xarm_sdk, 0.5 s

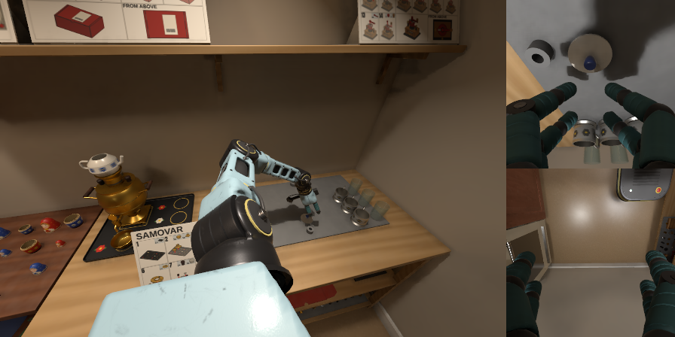R 331 -478 1267, 0 0 -100, 0 100 0, 112, tips 19 -66 131, 19 66 131, -19 66 131, -19 -66 131. L 459 555 887, 43 -7 -90, 18 98 0, 28, tips 19 22 131, 19 -22 131, -19 -23 131, -19 23 131. Base. Head 78 36. Camera 70 86 1517, 17 79 -59, 98 -21 0
right.set_servo_cartesian([330.6, -477.5, 1267.2, 180.0, -0.1, 179.9])
right.set_gripper_position(850)
right.move_thumb(18.6, -65.9, 131.2)
right.move_index(18.6, 65.7, 131.2)
right.move_middle(-18.6, 65.7, 131.2)
right.move_ring(-18.6, -65.7, 131.2)
left.set_servo_cartesian([459.4, 555.4, 887.3, 179.8, 25.6, 169.6])
left.set_gripper_position(216)
left.move_thumb(18.5, 22.2, 131.1)
left.move_index(18.6, -22.4, 131.2)
left.move_middle(-18.6, -22.6, 131.3)
left.move_ring(-18.6, 22.5, 131.3)
base.move(0.0, 0.0, 0.0)
head.move(78.1, 35.8)

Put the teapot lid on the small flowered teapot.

right.set_servo_cartesian([330.8, -477.3, 1267.2, 180.0, 0.0, 179.9])
left.set_servo_cartesian([458.4, 554.3, 847.7, 180.1, 26.0, 170.1])
left.set_gripper_position(217)
left.move_thumb(18.6, 22.4, 131.1)
left.move_index(18.6, -22.4, 131.3)
left.move_middle(-18.6, -23.2, 131.3)
left.move_ring(-18.6, 22.8, 131.4)
